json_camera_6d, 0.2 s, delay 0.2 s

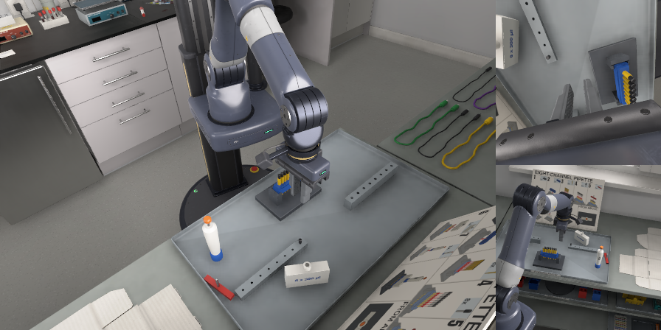R 118 64 741, 8 72 68, -63 -50 60, 20. Base. Camera 669, -8 -73 -68
{"arm": {"position": [0.118, 0.064, 0.741], "rotation": [-0.775, 0.477, -0.414, -0.626, -0.497, 0.600], "gripper": 0.020}, "base": [0.000, 0.000, 0.000]}

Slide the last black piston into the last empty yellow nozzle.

{"arm": {"position": [0.119, 0.133, 0.724], "rotation": [-0.776, 0.475, -0.416, -0.626, -0.494, 0.603], "gripper": 0.020}, "base": [0.000, 0.000, 0.000]}
